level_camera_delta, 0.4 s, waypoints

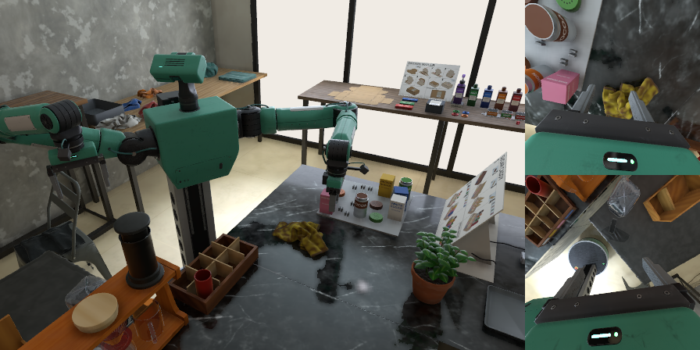R -511 508 859, 0 100 0, -87 0 -49, 110. L 236 732 1087, -1 100 0, -33 -1 -94, 64. Base. Camera 863, -1 49 87, 100 3 0

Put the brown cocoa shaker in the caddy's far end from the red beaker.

R500500500500500500500 L586503563500495499500 B500500500
